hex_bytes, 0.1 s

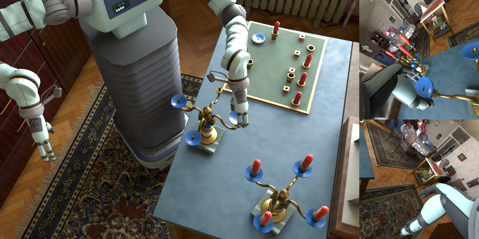R -444 921 455, 0 100 0, 16 0 -99, 81, tips 12 -8 104, 17 86 105, 4 87 105. L 130 1008 582, -3 100 1, -30 -2 95, 52, tips 13 -6 104, 20 -71 105, 5 -72 105. Base. Camera 1258, -5 87 50, 100 6 0

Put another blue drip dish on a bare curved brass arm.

8008008008008008000008008008008008008008008008007F77FB839800800800879800800800800800800800800800800800800
